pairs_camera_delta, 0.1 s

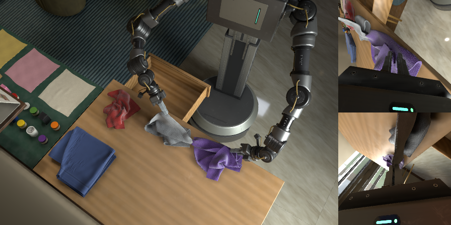R -19 -4 1697, 46 82 35, 11 -45 89, 3. L 344 209 1727, -67 5 74, 65 51 56, 15. Base. Camera 2482, -3 -45 -89

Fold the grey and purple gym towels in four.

R: grip=-3 | L: position x=+2 y=+0 z=-2 rotation rx=-0.1 ry=+0.1 rz=+0.1 | base forward=+0 left=+0 turn_left=+0.0
